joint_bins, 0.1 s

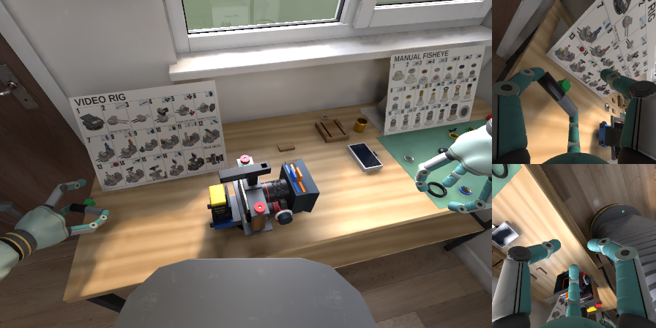R joints 103 79 -91 123 -124 122 53, 357 -399 251, 0 0 -100, -64 77 0, 49, tips 0 -32 146, 28 17 147, -28 16 147. L joints 62 93 -110 126 -36 -35 -50, 420 420 116, 88 -16 -45, 45 -8 89, 96, tips 0 53 146, 50 -29 146, -49 -29 146. Torso joints 359. Base. Head -1 49. Camera 101 0 630, 66 -1 -75, -1 -100 0

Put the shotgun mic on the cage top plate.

128 128 128 128 128 128 128 88 128 128 128 128 128 128 128 128 128 128 128 128 128 128 128 128 144 128 128 128 128 128 129 128 128 128 128 127 130 127 128 128
